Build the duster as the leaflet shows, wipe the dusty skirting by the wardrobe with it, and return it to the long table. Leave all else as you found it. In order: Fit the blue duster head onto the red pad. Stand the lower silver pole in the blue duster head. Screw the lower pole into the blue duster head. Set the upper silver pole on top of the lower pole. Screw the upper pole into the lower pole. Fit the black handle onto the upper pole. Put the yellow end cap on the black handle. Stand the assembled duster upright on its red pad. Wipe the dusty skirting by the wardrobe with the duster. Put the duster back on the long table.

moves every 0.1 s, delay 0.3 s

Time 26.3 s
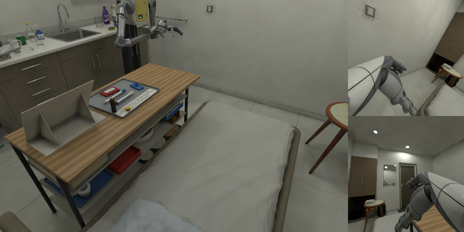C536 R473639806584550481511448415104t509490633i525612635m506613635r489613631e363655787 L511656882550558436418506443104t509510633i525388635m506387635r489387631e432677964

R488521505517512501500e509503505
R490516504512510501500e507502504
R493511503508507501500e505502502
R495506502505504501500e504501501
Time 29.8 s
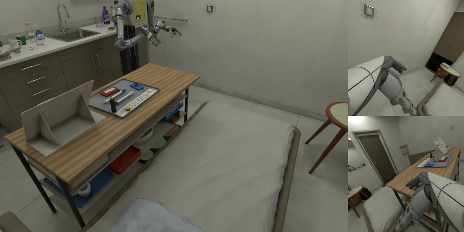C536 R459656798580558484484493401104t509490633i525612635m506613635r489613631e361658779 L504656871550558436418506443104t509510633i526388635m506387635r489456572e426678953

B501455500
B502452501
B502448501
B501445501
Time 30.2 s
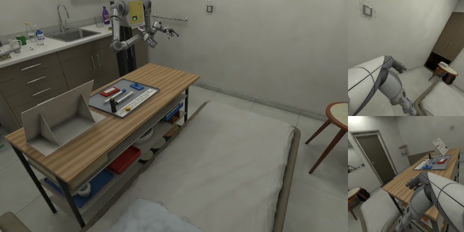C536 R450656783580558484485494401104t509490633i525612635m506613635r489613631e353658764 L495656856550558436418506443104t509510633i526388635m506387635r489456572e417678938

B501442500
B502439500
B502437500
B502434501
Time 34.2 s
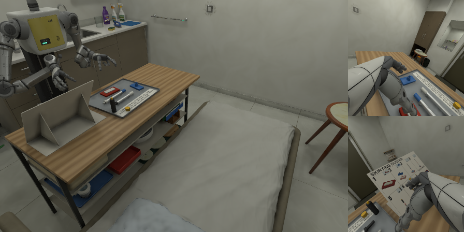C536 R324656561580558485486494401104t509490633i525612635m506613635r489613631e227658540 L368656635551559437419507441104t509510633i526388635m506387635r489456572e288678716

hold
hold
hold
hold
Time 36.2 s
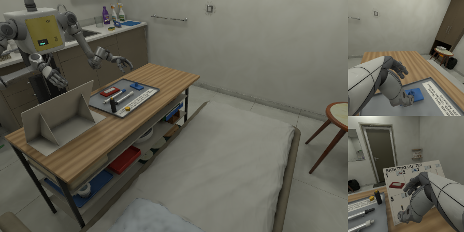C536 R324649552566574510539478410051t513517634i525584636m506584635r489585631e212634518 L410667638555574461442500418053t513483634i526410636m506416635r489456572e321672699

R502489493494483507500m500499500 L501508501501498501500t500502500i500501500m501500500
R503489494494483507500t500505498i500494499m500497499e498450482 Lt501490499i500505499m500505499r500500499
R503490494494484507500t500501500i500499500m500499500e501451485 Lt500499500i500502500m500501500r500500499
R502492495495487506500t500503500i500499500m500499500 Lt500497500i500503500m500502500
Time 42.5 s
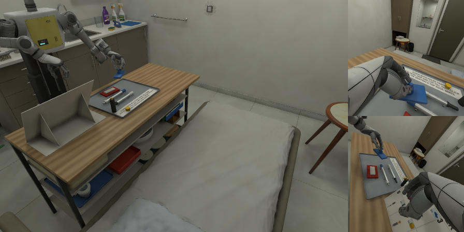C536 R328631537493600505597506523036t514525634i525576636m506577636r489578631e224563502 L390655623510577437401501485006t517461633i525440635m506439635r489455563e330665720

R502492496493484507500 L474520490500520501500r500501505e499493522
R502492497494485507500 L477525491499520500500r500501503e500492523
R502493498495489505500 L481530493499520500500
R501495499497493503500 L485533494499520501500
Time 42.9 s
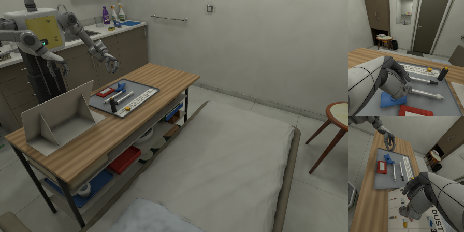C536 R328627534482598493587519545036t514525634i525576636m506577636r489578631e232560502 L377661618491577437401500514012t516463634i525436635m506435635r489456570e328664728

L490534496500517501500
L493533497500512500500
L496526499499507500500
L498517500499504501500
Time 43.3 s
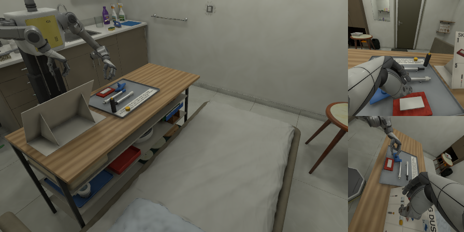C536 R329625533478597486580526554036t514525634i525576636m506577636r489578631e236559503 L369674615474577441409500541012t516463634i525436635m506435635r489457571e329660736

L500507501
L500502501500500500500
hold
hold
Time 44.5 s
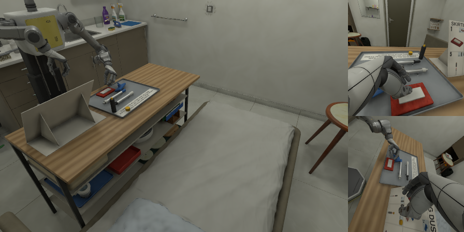C536 R329625532478597486580526554036t514525634i525576636m506577636r489578631e236559502 L368682615469576443412500547012t516463634i525436635m506435635r489457571e329660737

L503489507499496495500t499507500i500492500m500493500
L507483515498493491500t498510500i500490501m500490501
L511480522497490488500t498511500i500489501m500489501
L515483529496489486500t498510500i500490500m500490500
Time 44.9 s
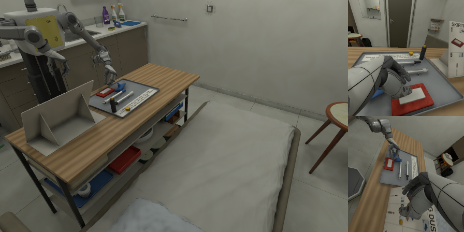C536 R329625532478597486580526554036t514525634i525576636m506577636r489578631e236559502 L369680616473577442411503545019t516467634i525432635m507431635r489457571e327660738

L518489532495488485500
L518497531496488485500
L515504526497490487500
L510507518497493491500
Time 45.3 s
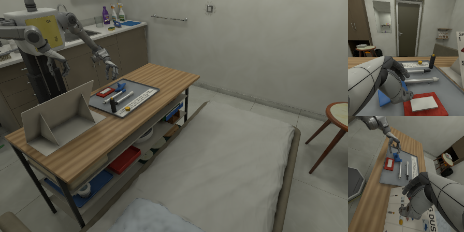C536 R329625532478597486580526554036t514525634i525576636m506577636r489578631e236559502 L377673626497576435407523530044t514479634i525419635m507419635r489457571e314664743

L505507510498495494500e480506495
L502504505e491503496
L500501502
hold
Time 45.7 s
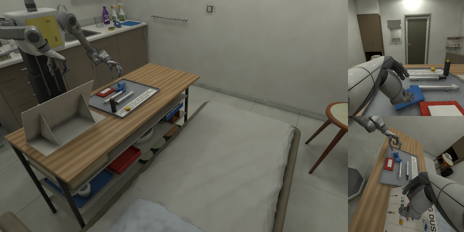C536 R329625532478597486580526554036t514525634i525576636m506577636r489578631e236559502 L382675634515573433409536519045t514480634i525418635m507418635r489457571e301667742

hold
hold
L500503499
L502507498
L503513495
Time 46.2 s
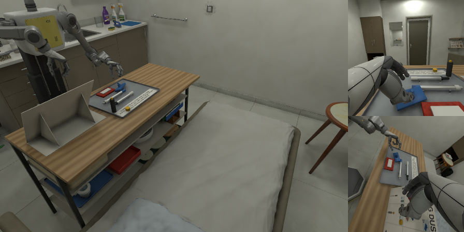C536 R329625532478597486580526554036t514525634i525576636m506577636r489578631e236559502 L382675634516573433409537518045t514480634i525418635m507418635r489457571e300668742

R499499501 L505518493499500499500
L506520492
L506521492
L505519492
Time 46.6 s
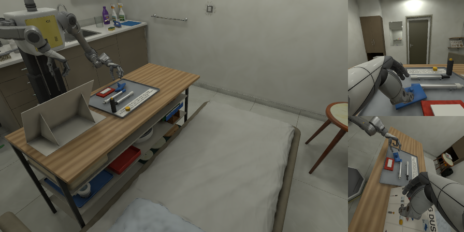C536 R329625532478597486580526554036t514525634i525576636m506577636r489578631e236559502 L384681632516572433409538518045t514480634i525418635m507418635r489457571e299670739

L504515494499500499500
L503509497
L501504499
hold
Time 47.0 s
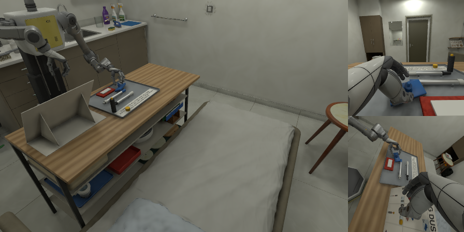C536 R329625532478597486580526554036t514525634i525576636m506577636r489578631e236559502 L386689628517571432409538518045t514480634i525418635m507418635r489457571e297672733

hold
Lt501497500i500501500m500502500
Lt501493500i500505500m500505500
Lt502490500i500508500m500508500
Lt502489500i500510500m500510500
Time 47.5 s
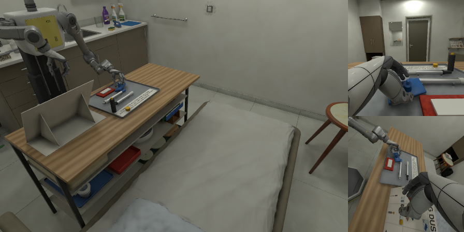C536 R329625532478597486580526554036t514525634i525576636m506577636r489578631e236559502 L387690628517571432410539518045t514479634i525419635m507419635r489457571e297672732

Lt502490500i500511500m500511500
Lt501497500i500505500m500505500
Lt500501500i500505500m500501500
Lt500496499i500501500m500502499
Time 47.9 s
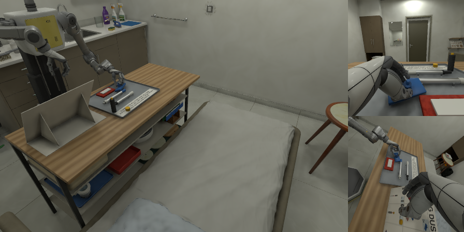C536 R329625532478597486580526554036t514525634i525576636m506577636r489578631e236559502 L387690628517571432410539518021t516467634i525430635m507430636r489457571e297672732

Lt501488497i499504499m500506498r500500498
Lt502482495i499506498m500508497r500500497
Lt502484495i499507498m500508497r500500497
Lt501484495i499508498m500509497r500500497
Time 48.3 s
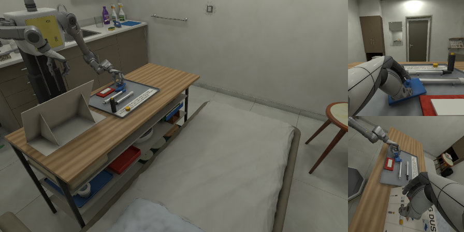C536 R329625532478597486580526554036t514525634i525576636m506577636r489578631e236559502 L387690628517571432410539518019t516467634i526432636m507431635r489457571e297672732

Lt501484495r500500497
Lt501484495i499509497r500500497
Lt501483495m499510496r500499497
L499498501t502483494r500499497
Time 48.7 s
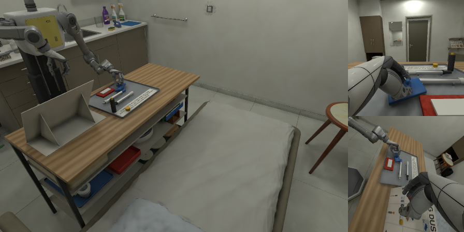C536 R329625532478597486580526554036t514525634i525576636m506577636r489578631e236559502 L387690628517571432410539518017t516465634i526433636m507431636r489457567e297672732

R502500499499500500500 L498492500500501501500t502482494r500499497
R505501498 L496483497501503503500t502481494r500499497
R506502498 L490473492503506506500t502482494
R505502498 L482467486504509509500t502482494r500499499e548480520
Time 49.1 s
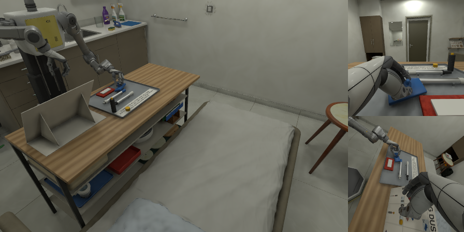C536 R329625532478597486580526554036t514525634i525576636m506577636r489578631e237559502 L386689628516571432409538518017t516465634i526433635m506432636r489456563e298672732

R503501499 L473471480505512511500t502482494r500498499
R500499500 L467481475505514512500t501482494
L465496474505514513500t501482495m500510496
L468508476505513512500t501483495
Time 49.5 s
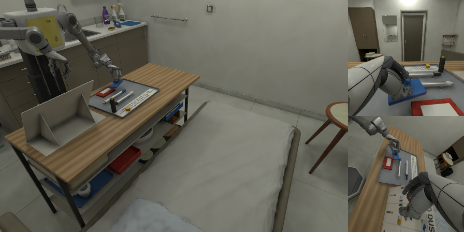C536 R332626531478596485580526554036t514525634i525576636m506577636r489578631e239560503 L379678622500576435409527531016t516465634i526434635m506432636r489454560e314665739

L477515483504511509500t501483494i498506498m500511495
L487516490503507506500t501483494
L494511496t501483494
L497504499500502501500t501483494
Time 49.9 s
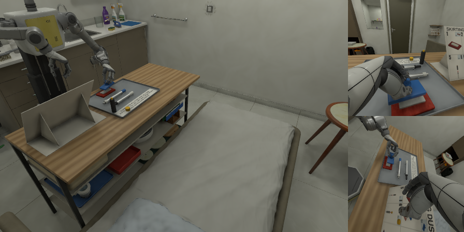C536 R331626531478596485580526554036t514525634i525576636m506577636r489578631e239560503 L365680613477578442413510548015t516464634i526435635m506431636r489453560e326662736

L498500501500501500500t501484494
Lt501484494
Lt501484494
Lt501483495
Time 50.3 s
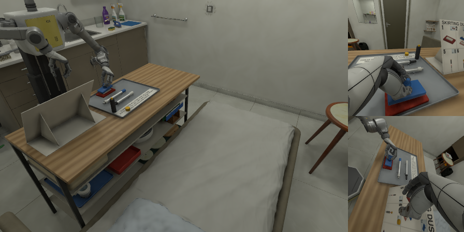C536 R331626531478596485580526554036t514525634i525576636m506577636r489578631e239560503 L364683612473578444414507551015t516464634i525435635m506431636r489453560e327661736

L500500501t501484495
L499501502498500499500t501484495
L499502503495499498500t500483494
L498505503493499497500t500483494i499505498
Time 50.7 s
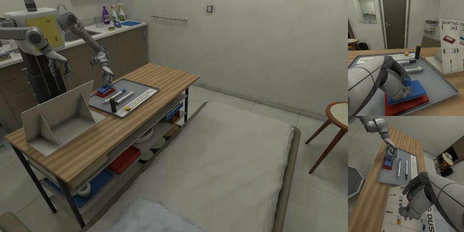C536 R331626531478596485580526554036t514525634i525576636m506577636r489578631e239560503 L364683611473578444414506551015t516464634i525435635m506431636r489453560e327661736

L497508503491499496500t500483494m500512495
L498510502493499496500t500484495
L499511501496500498500t500484495
L500512501498500499500t500484495
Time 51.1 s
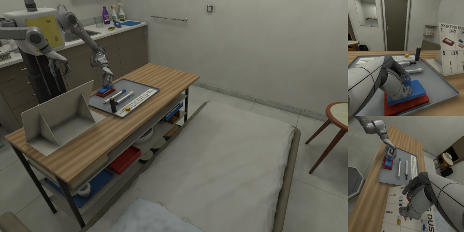C536 R331626531478596485580526554036t514525634i525576636m506577636r489578631e239560503 L363685612476574437414514549015t516464634i525435634m506431636r489453560e320664738

L500512501t500484495
L499513501t500484495
L499515501t501483494i498507498m500510496
L500514501t501483495
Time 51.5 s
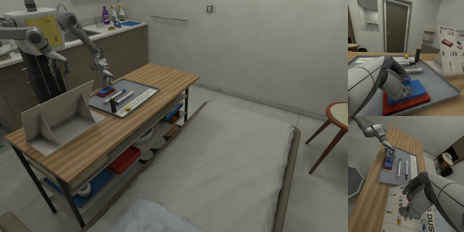C536 R331626531478597485580526554036t514525634i525576636m506577636r489578631e239560503 L363688612478571433414519548015t516464634i526435634m506431636r489453560e316665738

L500514500t501484495
Lt501484495
Lt501484495
Lt501484495
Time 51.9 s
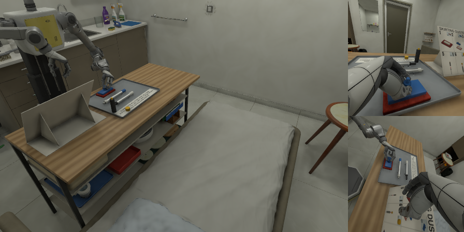C536 R331626531478597485580526554036t514525634i525576636m506577636r489578631e239560503 L363689612479570432415520548015t516463633i526434634m507431636r489453560e315666738

L500514500t501484495
Lt501484495
Lt501484495
L500515500t501484495
Lt501484495
Lt501484495
L500514500t501484495
L500512500t501484495
L500505500t501484495
L500497500t501484495e507497501
L500488500t501484495
L499480501t501483495
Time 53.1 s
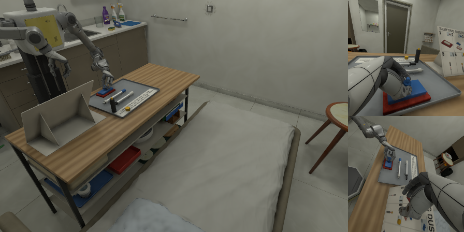C536 R331626531478597485580526554036t514525634i525576636m506577636r489578631e239560503 L363689612479571432415520548015t516463633i526434634m507431636r489453560e315666738

L498480502t501483494
L498486502t501483494
L499493501t501483494
Lt501483494
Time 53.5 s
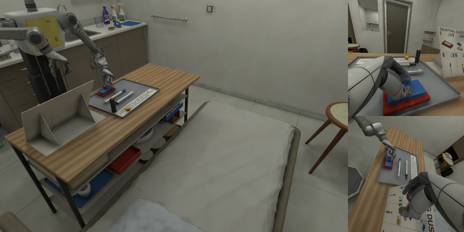C536 R332626530478596485580526554036t514525634i525576636m506577636r489578631e239560502 L364684612478572434414518548015t516463634i525434634m506431636r489453560e318664739

Lt501483494
Lt501483494
Lt501483494
L498497498t501483494
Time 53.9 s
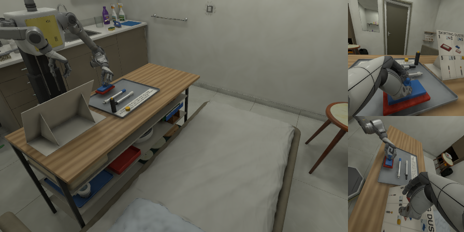C536 R331626531478596485580526554036t514525634i525576636m506577636r489578631e239560503 L363682612478572434414518548015t516463634i525434635m506430636r489453560e319664739

L496492493500499500500t501483494
L493488483499497500500t501483494
L489486470499495499500t501483494
L485490459499494499500t501483494
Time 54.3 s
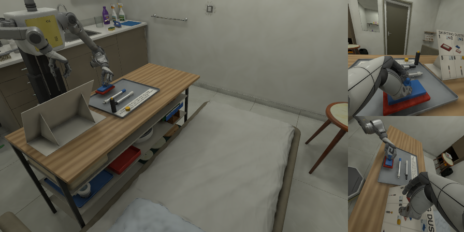C536 R331626531478596485580526554036t514525634i525576636m506577636r489578631e239560503 L363681611478572434414518548015t516463634i525434635m506430636r489453560e319664737

L483500455499493500500t501483494e477522444
L484512459499494500500t501483494
L488521470499495499500t501483494
L493523483t501483494
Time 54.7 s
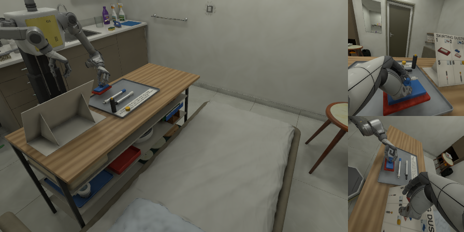C536 R331626531478596485580526554036t514525634i525576636m506577636r489578631e239560503 L359677598483571432411519541015t516463634i525434635m506430636r489453560e311673719

L496519494t501484494i499506498
L499513500500499500500t500491497i500504499m500506498
L500508502t500499500i500501500m500501500
Lt500501500i500499500m500499500
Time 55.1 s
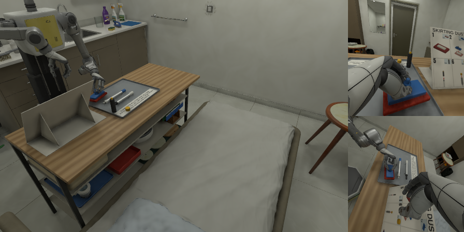C536 R331626530478597485580526554036t514525634i525576636m506577636r489578631e239560503 L354685586488571430409520536015t516463634i525434635m506430636r489453560e302677708

hold
L500500501i499499500m500499500
Lt500501500i500498500
Lt499504500i500495500m500496499
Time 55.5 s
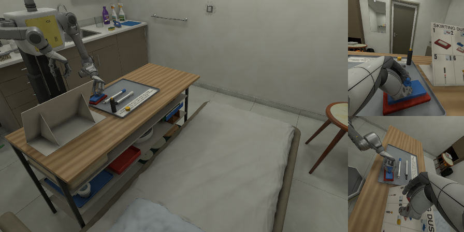C536 R331626531478597485580526554036t514525634i525576636m506577636r489578631e239560503 L354688586488571430409520535018t516465634i526434635m506429636r489453560e300677708

Lt498511500i500489500m500492499r500502505
Lt498511500i500485500m500492499r500503507
Li500492501m500496500r500503507
Li500499501r500501506
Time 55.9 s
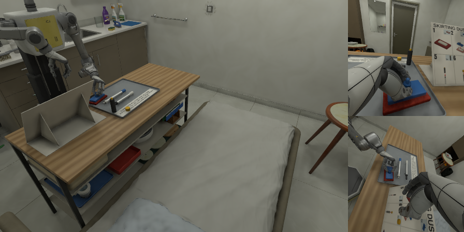C536 R331626530478597485580526554036t514525634i525576636m506577636r489578631e239560503 L355688586488571430409520535027t515470634i526428635m506425636r489454561e300677708

L499498502m500501500
L499496502r500500503
L500491503t500499500i500501500m500502500
L501481505i500501500
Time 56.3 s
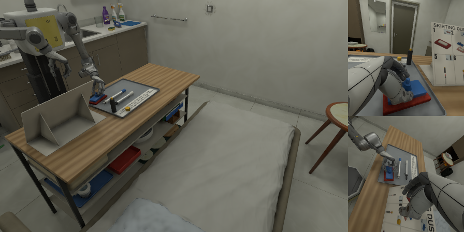C536 R331626530478597485580526554036t514525634i525576636m506577636r489578631e239560503 L354688586488571430409520535041t514477634i526421636m506421636r489456570e300677708

L503473506501501500500e520496503
L508471506505501499500e530493500
L514476505509501498500e538491494
L520486502514501497500
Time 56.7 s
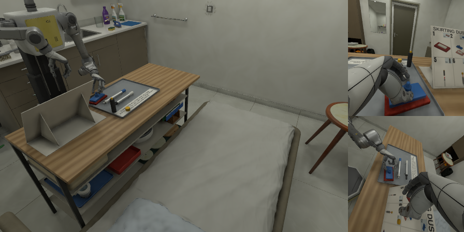C536 R331626530478597485580526554036t514525634i525576636m506577636r489578631e239560503 L355682587488571431409519536038t514477634i525422636m506422635r489456571e304676709

L524493500518502496500
L526494500519502496500
L526495500520502496500
L526497500520502496500
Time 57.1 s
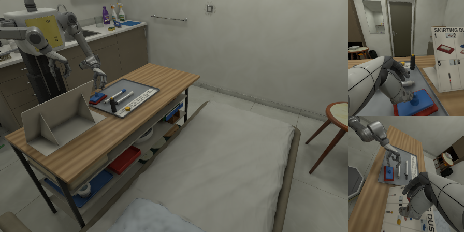C536 R331626531478596485580526554036t514525634i525576636m506577636r489578631e239560503 L363676588490583446410516541038t514476634i525422636m506423635r489456571e320672705

L526498499520502496500
L525501499520502496500
L522506499519501496500
L517510499517501496500e522482481
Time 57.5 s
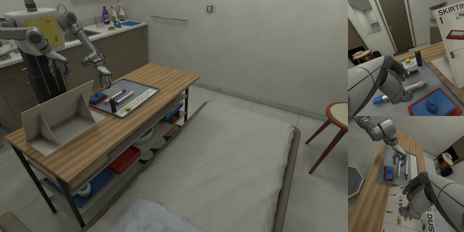C536 R331626531478596485580526554036t514525634i525576636m506577636r489578631e239560503 L374675589494596472412509547038t514476634i525422636m506423635r489456571e337664695

L511510499513501497500
L506507501508501498500
L502504502504501499500
hold
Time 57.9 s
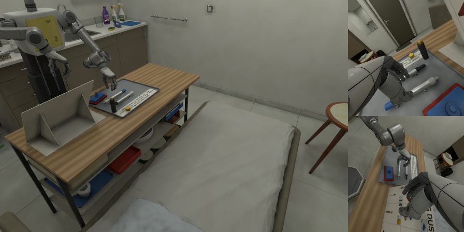C536 R331626530478597485580526554036t514525634i525576636m506577636r489578631e238560503 L382679589499600496413501550038t514476634i525422636m506423635r489456571e346656687

hold
hold
L499503501
L499509501
L499516501
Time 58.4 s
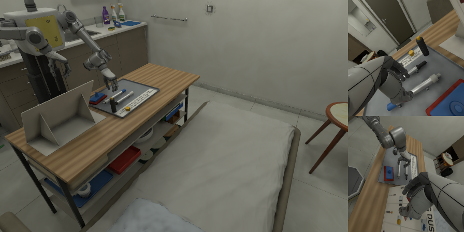C536 R331626531478597485580526554036t514525634i525576636m506577636r489578631e238560503 L383681589500600500414500551038t514476634i525422636m506423635r489456571e347656686

L500521502
L500525502
L499525501
L499519501
